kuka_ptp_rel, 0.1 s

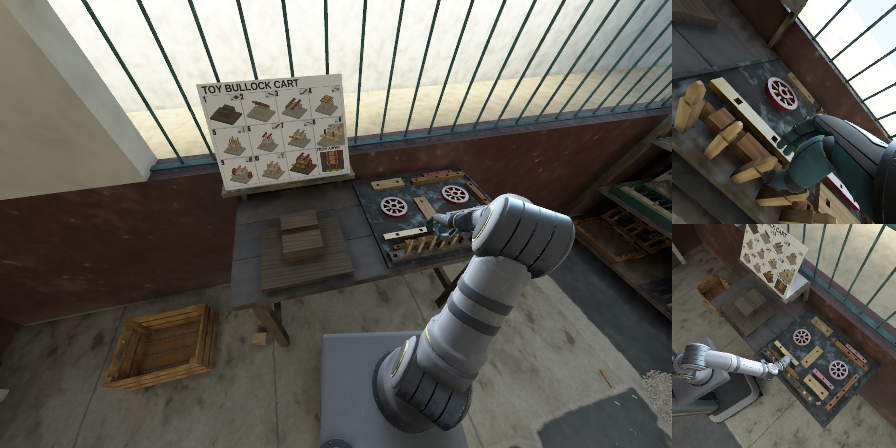R joints 34 30 -1 105 59 32 -95, 490 -200 827, 0 0 -100, 98 21 0, 32, tips 12 17 104, 18 61 105, 3 61 105. Torso joints 479. Base. Camera 17 156 1448, 65 -2 -76, -3 -100 0

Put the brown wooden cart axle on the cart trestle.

PTP_REL {A1 0.35, A2 0.66, A3 0.44, A4 0.01, A5 0.72, A6 -0.50, A7 -0.99}
GRIP(31.8)
